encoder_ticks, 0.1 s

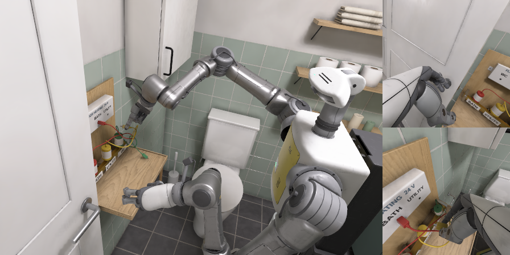R joints 105 42 -95 98 81 -78 169, 744 -55 229, 36 43 -83, 21 -90 -38, 2, tips 16 37 135, 20 61 136, 7 48 68, -11 47 60. L joints 19 8 -10 144 -7 -100 83, 565 222 201, 63 -53 -57, -65 -76 0, 58, tips 13 -14 134, 26 -88 135, 7 -88 135, -11 -44 71. Torso joints 735. Base. Camera 340 728 790, 15 -84 -53, -96 -25 13
3238,2524,967,3159,2968,1161,3973,2,16,37,135,20,61,136,7,48,68,-11,47,60,2263,2141,1937,3691,1963,907,2993,58,13,-14,134,26,-88,135,7,-88,135,-11,-44,71,735,0,0,2048

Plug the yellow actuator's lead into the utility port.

3184,2523,1045,3148,2931,1104,4012,0,19,60,126,21,38,126,7,48,68,-11,47,60,2264,2141,1937,3691,1963,906,2993,58,13,-14,134,26,-88,135,7,-87,135,-11,-43,71,735,0,0,2048
